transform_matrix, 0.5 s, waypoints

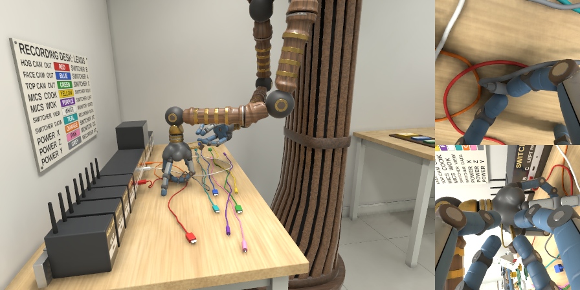R 437 -1 176, 85 50 -15, -45 56 -69, 30, tips 0 -25 179, 25 0 179, 0 25 179, -26 0 179. L 556 119 9, 1 2 -100, -86 50 0, 6, tips 0 12 162, 129 0 171, 0 -13 162, -118 1 176. Base. Camera 535 1170 436, -14 -96 -25, -99 15 -3
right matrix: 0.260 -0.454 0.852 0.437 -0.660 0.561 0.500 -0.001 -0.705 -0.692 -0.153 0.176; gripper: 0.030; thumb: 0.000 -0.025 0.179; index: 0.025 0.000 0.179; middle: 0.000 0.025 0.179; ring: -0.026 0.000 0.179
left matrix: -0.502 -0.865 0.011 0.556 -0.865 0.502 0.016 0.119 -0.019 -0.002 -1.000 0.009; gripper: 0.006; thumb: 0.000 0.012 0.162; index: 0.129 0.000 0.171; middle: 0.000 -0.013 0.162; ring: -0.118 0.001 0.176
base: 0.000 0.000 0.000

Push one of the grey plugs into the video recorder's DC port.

right matrix: 0.260 -0.454 0.852 0.438 -0.660 0.561 0.500 -0.001 -0.705 -0.693 -0.154 0.175
left matrix: -0.502 -0.865 0.004 0.555 -0.865 0.502 0.006 0.120 -0.007 -0.001 -1.000 0.005; gripper: 0.029; thumb: 0.000 0.024 0.163; index: 0.143 0.000 0.160; middle: 0.000 -0.023 0.162; ring: -0.147 0.000 0.157
